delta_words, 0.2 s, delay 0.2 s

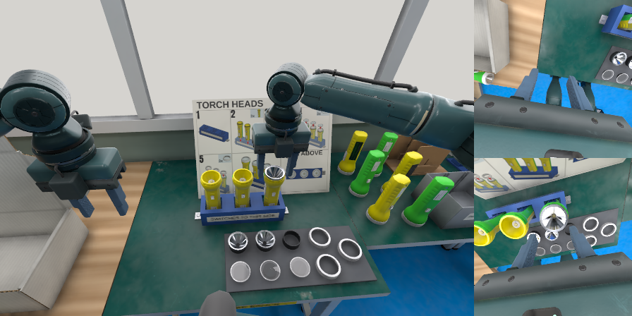R 89 359 380, 0 100 0, 100 0 7, 58. L -240 328 249, 0 100 0, 100 0 6, 52. Base. Head -4 40. Camera 550, 0 64 77, 100 0 0

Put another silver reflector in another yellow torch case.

R left 15 down 43 near 65 tipaway 0 L down 1 B500500500 E501500
